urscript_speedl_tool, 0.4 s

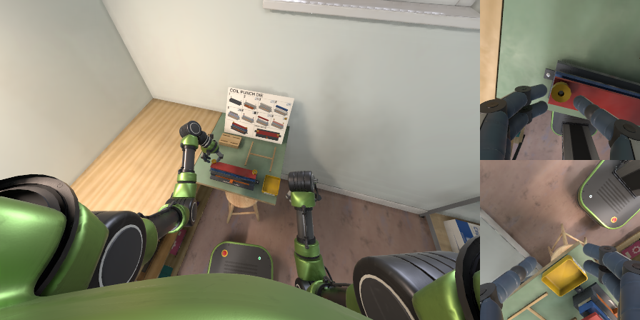R 263 718 276, 0 100 0, -78 0 -62, 58, tips 0 -38 145, 12 37 147, -12 37 146. L -150 752 486, 0 100 0, 99 0 -11, 32, tips 0 26 145, 12 -24 147, -12 -22 146. Base. Head 7 57. Camera 876, 0 84 54, 100 0 0

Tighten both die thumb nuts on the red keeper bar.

speedl(in_tool([0.000, 0.000, 0.000, 0.00, 0.00, 0.00]), a=5) # right
rq_move(138) # right
set_thumb([0.000, 0.000, 0.000]) # right
set_index([0.000, 0.000, 0.000]) # right
set_middle([0.000, 0.000, 0.000]) # right
speedl(in_tool([-0.009, -0.006, -0.043, 0.00, 0.01, -1.59]), a=5) # left
rq_move(186) # left
set_thumb([0.000, 0.000, 0.000]) # left
set_index([0.000, 0.000, 0.000]) # left
set_middle([0.000, -0.003, 0.001]) # left
set_base([0.000, 0.000, 0.000])
set_head([0.00, 0.00])
